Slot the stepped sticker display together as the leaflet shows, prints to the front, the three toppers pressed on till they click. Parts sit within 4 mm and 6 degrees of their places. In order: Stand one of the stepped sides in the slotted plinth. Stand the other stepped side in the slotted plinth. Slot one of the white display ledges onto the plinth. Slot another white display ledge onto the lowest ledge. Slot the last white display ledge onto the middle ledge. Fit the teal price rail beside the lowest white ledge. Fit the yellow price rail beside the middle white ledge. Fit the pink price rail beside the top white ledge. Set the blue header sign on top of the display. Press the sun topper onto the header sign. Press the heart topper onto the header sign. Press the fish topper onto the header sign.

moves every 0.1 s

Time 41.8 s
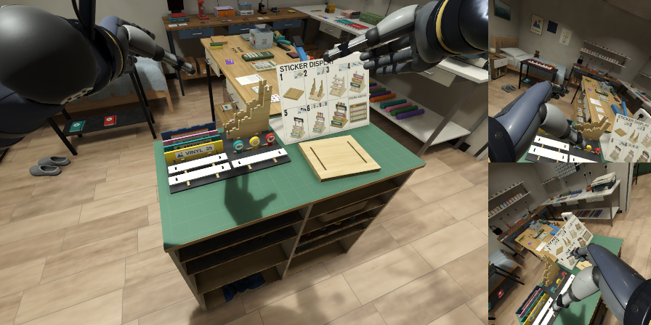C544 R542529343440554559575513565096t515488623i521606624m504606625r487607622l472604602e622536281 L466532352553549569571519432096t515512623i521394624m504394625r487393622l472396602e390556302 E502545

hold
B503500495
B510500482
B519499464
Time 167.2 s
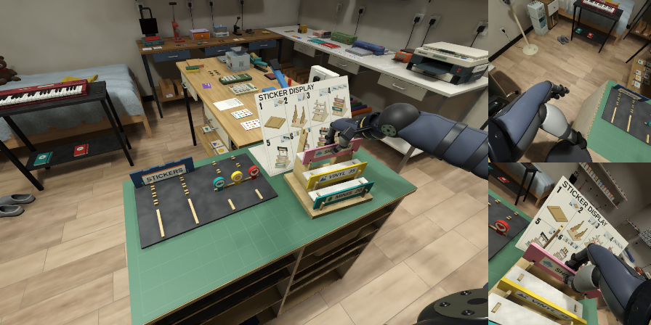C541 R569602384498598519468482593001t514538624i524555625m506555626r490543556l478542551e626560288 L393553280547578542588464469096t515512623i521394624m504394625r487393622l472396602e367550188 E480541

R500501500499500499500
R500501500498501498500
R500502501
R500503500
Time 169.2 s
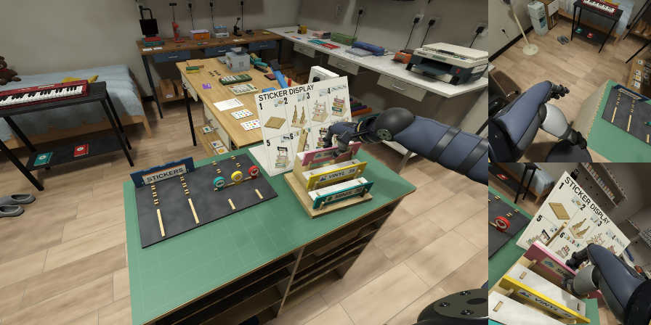C540 R569605385499598518468482593012t514532625i523556624m506562625r490541559l478541552e625562289 L393553280547577542588464468096t515512623i521394624m504394625r487393622l472396602e367550189 E480541

Ri501512503l500499503
Ri501511503r500500503
Ri501510503r500500502l500499503
Ri501510503m501500501r500500502l501499503
Ri502509502m501499500r500500502
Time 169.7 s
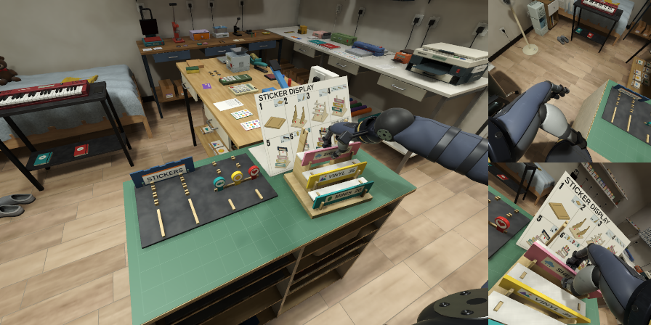C540 R569605385499598518468482593017t515532625i523562625m506565626r490540564l478539558e625562289 L393553280547577542588464468096t515512623i521394624m504394625r487393622l472396602e367550189 E480541

Ri502509502r500500502l500500502
Rm500498500
Ri501506502m500498500
Ri501505502
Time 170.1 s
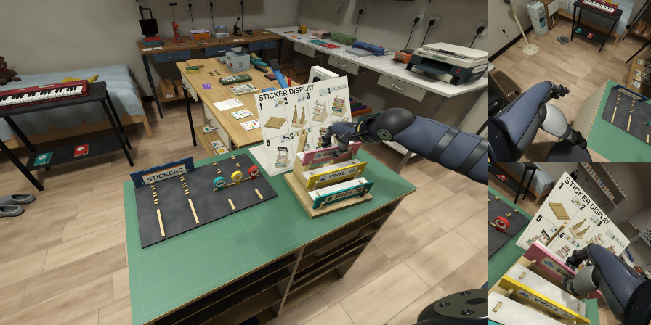C541 R569605385499598519468482593018t515532625i524567626m507563626r490540566l478539560e625562289 L393553280547577542588464468096t515512623i521394624m504394625r487393622l472396602e367550189 E480541

Ri501503502m499498500
R501510500i500502501
Ri500500501
R501509500i500499500
R501505500
R501500501497500499500i500498499
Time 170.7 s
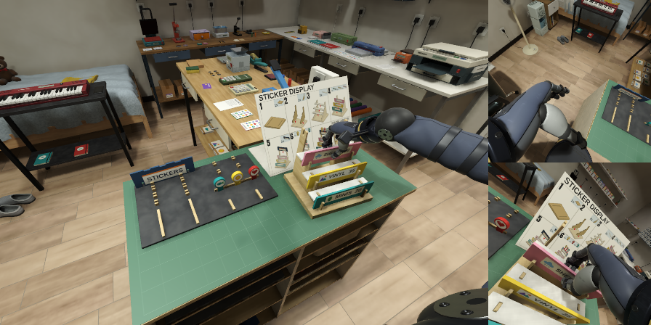C541 R569605385499598518468482593017t515532625i524566627m506562626r490540566l478539560e625561289 L393553280547577542588464468096t515512623i521394624m504394625r487393622l472396602e367550189 E480541

R501497501495500499500i500497499
R502496501494500499500i499497499
R502494500493500500500i499497499
R501494500492500500500
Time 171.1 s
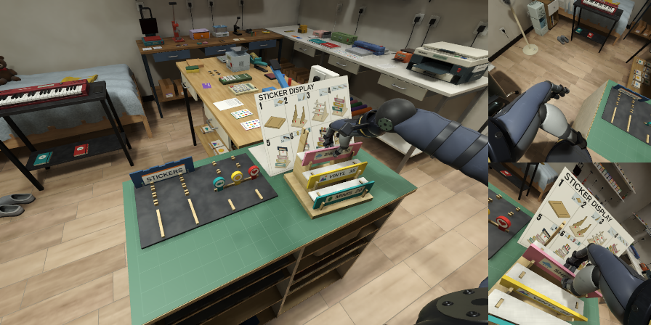C541 R570603384499600510468490594016t515532625i524563626m506562626r490540566l478539560e624565291 L393553280547578542588464469096t515512623i521394624m504394625r487393622l472396602e367550188 E480541

R501495500492500500500
R501497500494500499500
R501498500496500499500
R500499500497500500500
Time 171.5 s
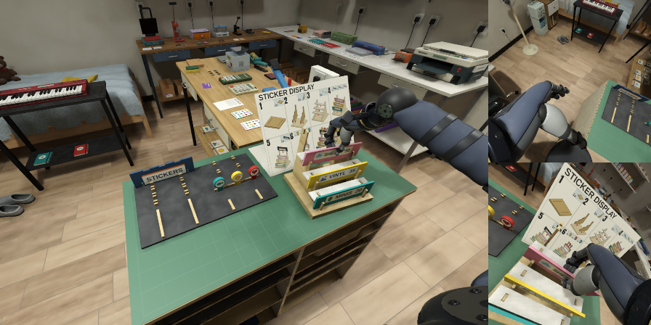C541 R570602384500600501468499595015t515532625i523562625m506562626r490540566l478539560e621569295 L393553280547578542588464469096t515512623i521394624m504394625r487393622l472396602e367550188 E480541

hold
hold
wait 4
R500500501t500505500i500496500m500495500
Rt500506500i500495500
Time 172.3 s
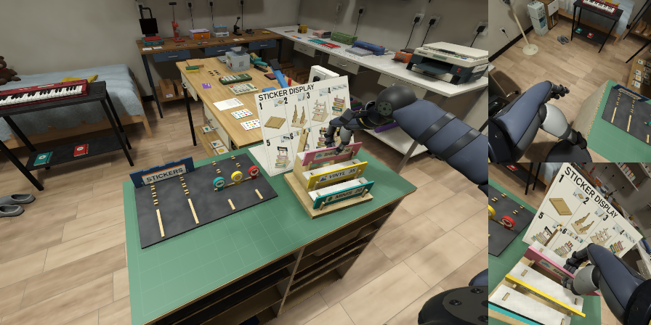C541 R570602384499600499468501595011t515534625i523560625m506559626r490540566l478539560e620570295 L393553280547578542588464469096t515512623i521394624m504394625r487393622l472396602e367550188 E480541

Rt500506500i500495500m500494500
Rt500506500i500495500m500494500
Rt500505500i500495500m500499499
Rt500503499i500499500m500497499
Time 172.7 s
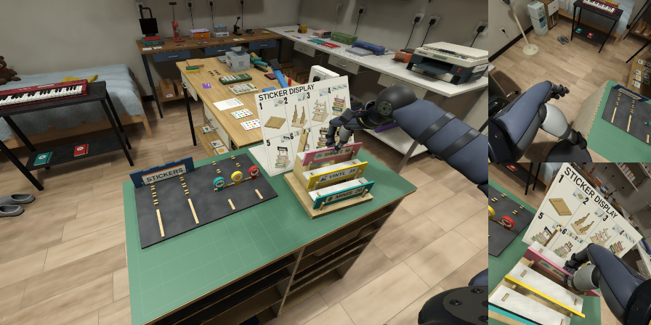C541 R570601384499600499468500595003t515538625i524556626m506557626r490540566l478539560e620570296 L393553280547578542588464469096t515512623i521394624m504394625r487393622l472396602e367550188 E480541

R500500499t501508497i499497498m500495497r500500499l501501499
Rt501513495i498494497m500492496r500500497l501500497
Rt502515494i498493497m500492496
R499500500499500498500r500500497l501500497
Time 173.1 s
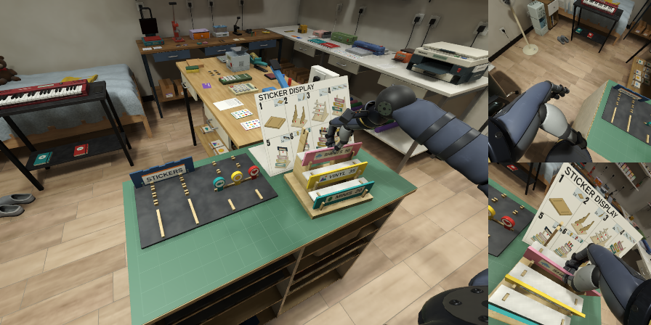C541 R570602384500600499468501595001t515540624i523556625m507556626r490540563l479539557e620570295 L393553280547578542588464469096t515512623i521394624m504394625r487393622l472396602e367550188 E480541

R498501501498500496500t501513495r500500497l501501497
Rm499492496
R498502500500500497500r500500497l500500498
R499503499r500500497l500500498
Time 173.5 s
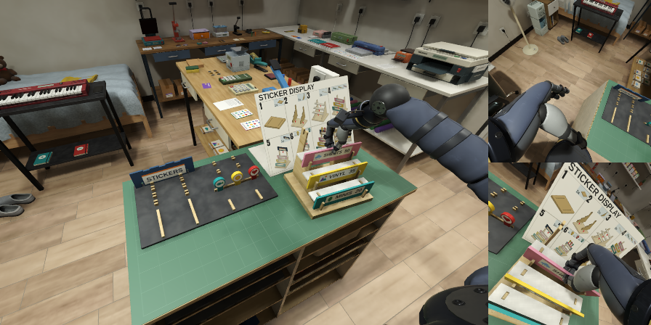C541 R569602384505600498468504595001t515539624i523556625m507556625r490540560l479540554e618572298 L393553280547578542588464469096t515512623i521394624m504394625r487393622l472396602e367550188 E480541

R499503499501500498500
hold
Rr500501498l500501498
hold
hold
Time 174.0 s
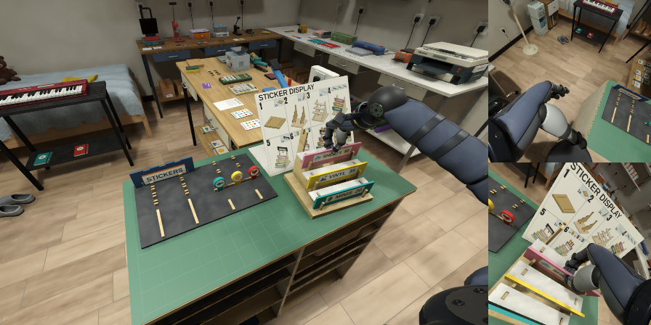C541 R569603384506600498468503595001t515539624i523556625m507556625r491541557l479541551e618572298 L393553280547578542588464469096t515512623i521394624m504394625r487393622l472396602e367550188 E480541

Rr499501499l500501499
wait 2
R500502500r500502499
R500503500t501510496i500495498m499494497r500501500
Rt500503499i500498499m500498499
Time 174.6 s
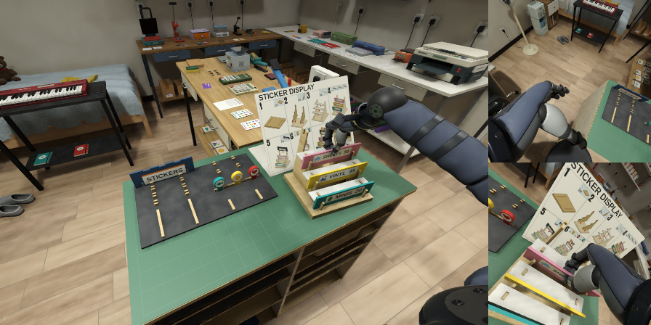C541 R569604384506600498468503595002t515539624i523556625m506555625r490543556l478542551e618572298 L393553280547578542588464469096t515512623i521394624m504394625r487393622l472396602e367550188 E480541

Rt500499500i500501500m500501500r500499500
Rt500498500i499503500m500502500r500499500
Rt500497500i500504500m500504500
Rt500496500i500504500m500504500
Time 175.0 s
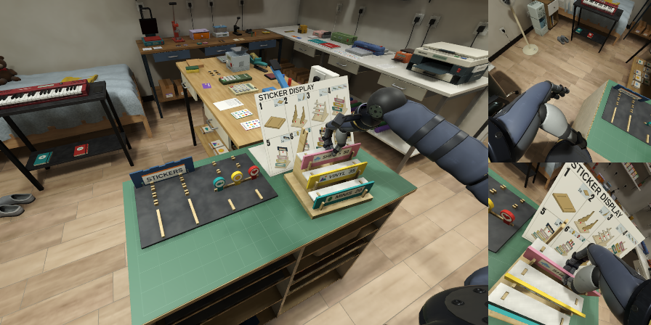C541 R569604384506600498469503595008t515536624i523559625m506559625r490542556l478541551e618572298 L393553280547578542588464469096t515512623i521394624m504394625r487393622l472396602e367550188 E480541

Rt500495500m500504500r500499504l501498502
Rl500498505
Rr500499507l500499504
Rl500499503
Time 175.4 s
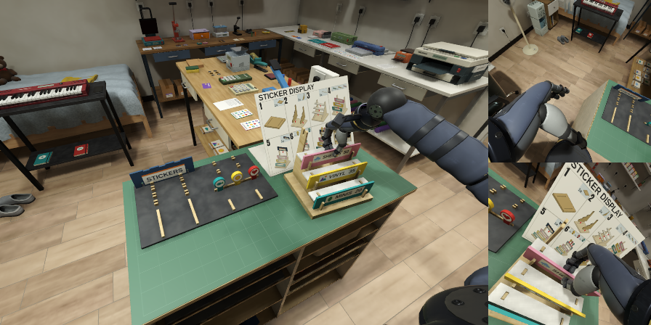C541 R569604384506600498469503595015t515532624i523561625m506562625r490540562l478540555e618572298 L393553280547578542588464469096t515512623i521394624m504394625r487393622l472396602e367550188 E480541

Ri501501500r500500504l500501503
Rr500500502
Rr500500502l500500503
hold
Rr500500501
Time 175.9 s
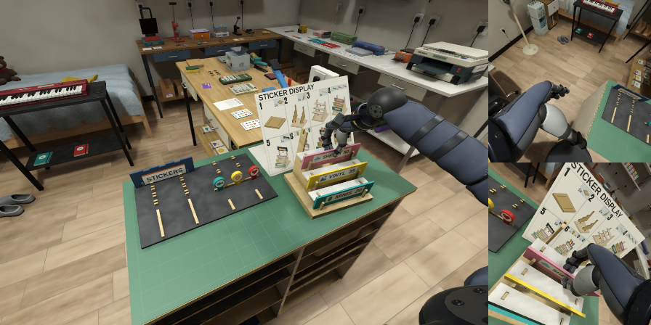C541 R569604384506600498469503595015t515532624i524562625m506562625r490540566l478539559e618572298 L393553280547578542588464469096t515512623i521394624m504394625r487393622l472396602e367550188 E480541

R500499500l501500501
R500489500
R499475500
R499461500
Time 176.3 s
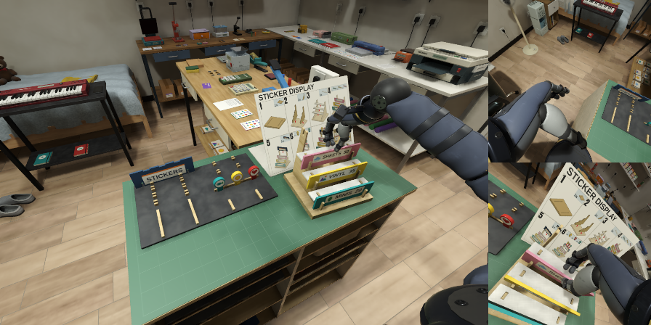C541 R569597384506600498469503595015t515532624i524562625m506562625r490540566l479539560e618572299 L393553280547578542588464469096t515512623i521394624m504394625r487393622l472396602e367550188 E480541

R499451500
R495447500
R488451500499499501500
R473468502499499503500
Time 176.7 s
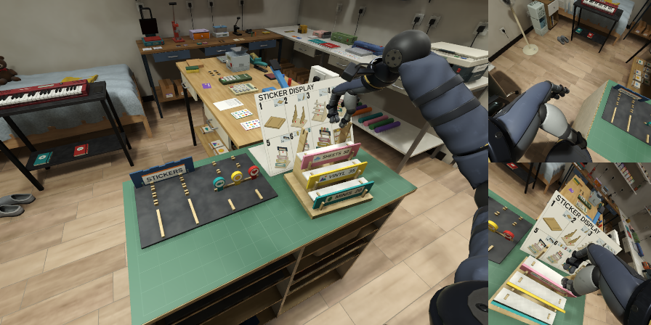C541 R565575385504600498468503595015t515532624i524562625m506562625r490540566l479539560e612570307 L393553280547578542588464469096t515512623i521394624m504394625r487393622l472396602e367550188 E480541

R459487503498499505500
R451504503498499505500
R450513503498499505500
R450517502498499505500
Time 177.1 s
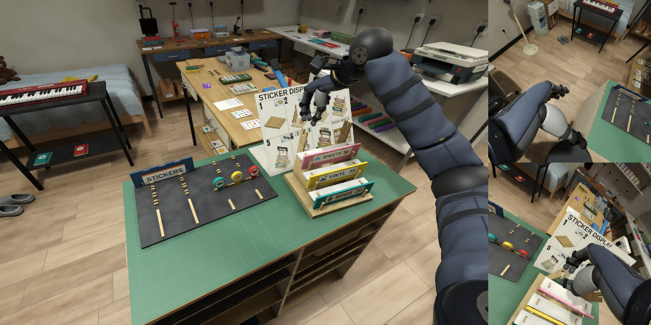C541 R544578386497600495466504594015t515532624i524562625m506562625r490540566l479539560e601573317 L393553280547578542588464469096t515512623i521394624m504394625r487393622l472396602e367550188 E480541

R450518502498499506500
R450518503498499506500
R450518503498499506500
R450518503499499506500
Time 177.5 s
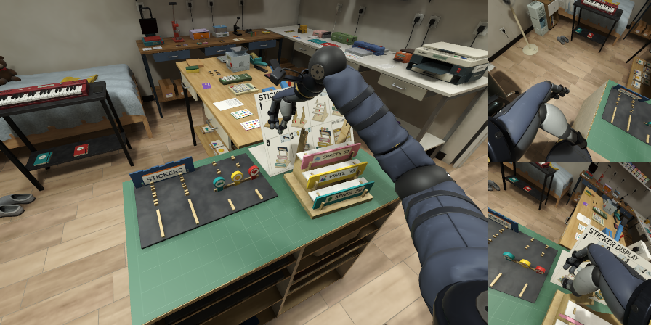C541 R522585387489599492464504593015t515532624i524562625m506562625r490540566l479539560e589579323 L393553280547578542588464469096t515512623i521394624m504394625r487393622l472396602e367550188 E480541

R451518503499499506500
R451518502498499506500
R450518502498499505500
R450518503499499505500
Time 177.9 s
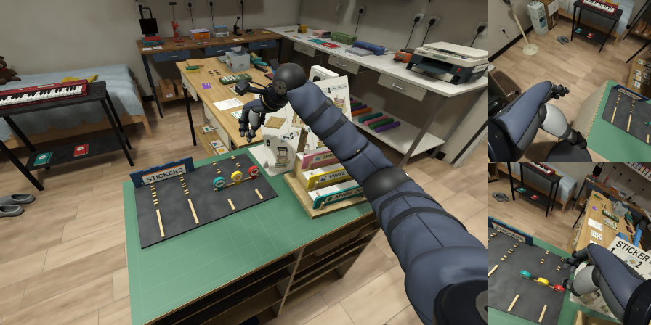C541 R500593388481598489463504593015t515532624i524562625m506562625r490540566l479539560e575585327 L393553280547578542588464469096t515512623i521394624m504394625r487393622l472396602e367550188 E480541

R450517503499499506500
R451517502498500506500e469507504
R451518502498500506500e469505503
R451517503499499506500
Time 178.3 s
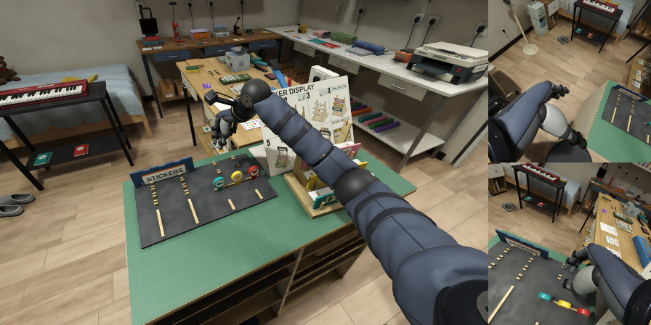C541 R478601389473595486461503592015t515532624i524562625m506562625r490540566l479539560e561588329 L393553280547578542588464469096t515512623i521394624m504394625r487393622l472396602e367550188 E480541

R451518503499499506500
R450518503499499506500
R450518503499499506500
R451517503499499505500
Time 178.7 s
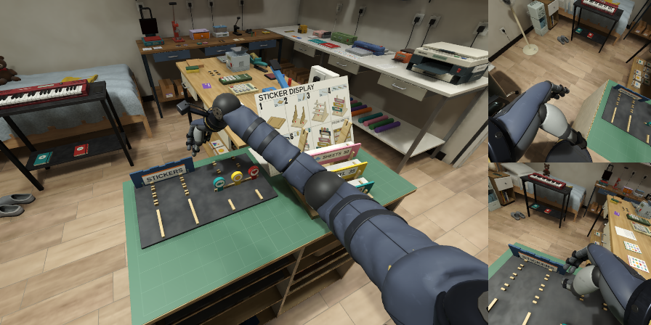C541 R456609391465592483459502591015t515532624i524562625m506562625r490540566l479539560e545590329 L393553280547578542588464469096t515512623i521394624m504394625r487393622l472396602e367550188 E480541

R451518502498499505500
R452517502498500506500
R457516503499500505500
R470516502500500504500
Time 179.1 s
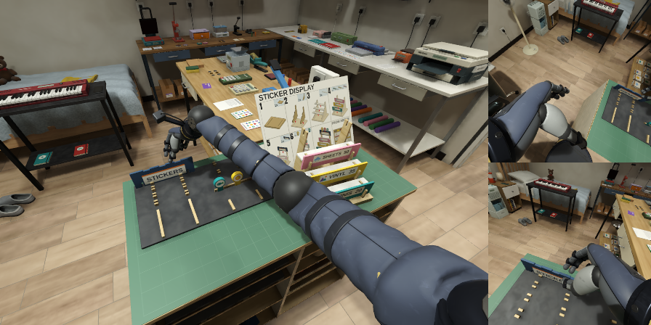C541 R436616392459589480458501591015t515532624i524562625m506562625r490540566l479539560e527587326 L393553280547578542588464469096t515512623i521394624m504394625r487393622l472396602e367550188 E480541

R484514501
R495511501500500501500
R499507501
hold
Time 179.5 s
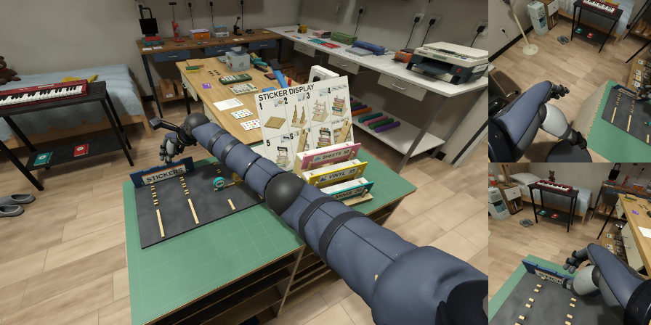C541 R433620392458588480458501591015t515532624i524562625m506562625r490540566l479539560e522587325 L393553280547578542588464469096t515512623i521394624m504394625r487393622l472396602e367550188 E480541

hold
hold
hold
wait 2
R494505497500500501500
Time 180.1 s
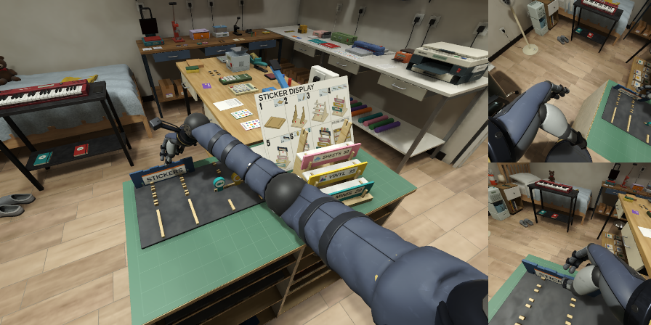C541 R433620392458588480458501591015t515532624i524562625m506562625r490540566l479539560e523587325 L393553280547578542588464469096t515512623i521394624m504394625r487393622l472396602e367550188 E480541

R488510495
R489514495500501501500
R495514498
R500510499
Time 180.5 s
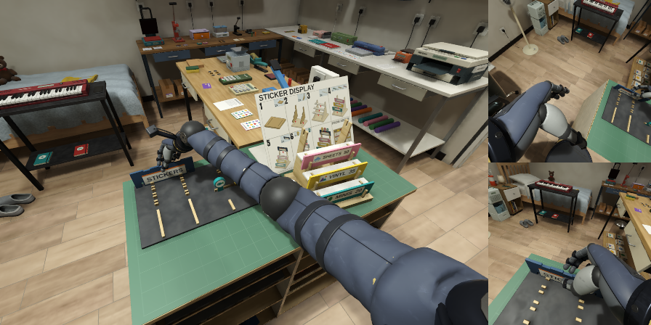C541 R430625391457588480459500591015t515532624i524562625m506562625r490540566l479539560e520589323 L393553280547577542588464469096t515512623i521394624m504394625r487393622l472396602e367550188 E480541

R501503500
hold
Rt500504500i500496500m500495500
Rt500505500
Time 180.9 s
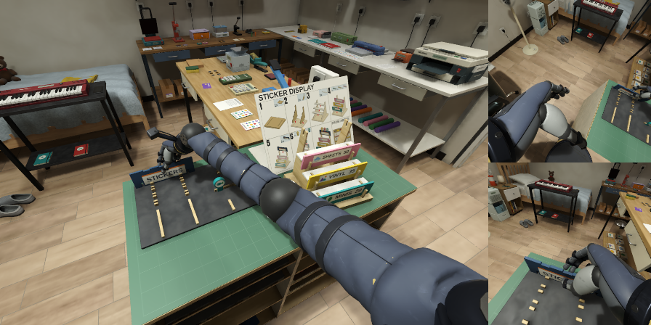C541 R430626391456588480459500591014t515532624i524561625m506561626r490540566l479539560e520589323 L393553280547578542588464469096t515512623i521394624m504394625r487393622l472396602e367550188 E480541

Ri500495500m500494500
Rt500504500i500495500m500494500
Rt500504500i500495500m500494500
Rt500499500i500495500m500499499
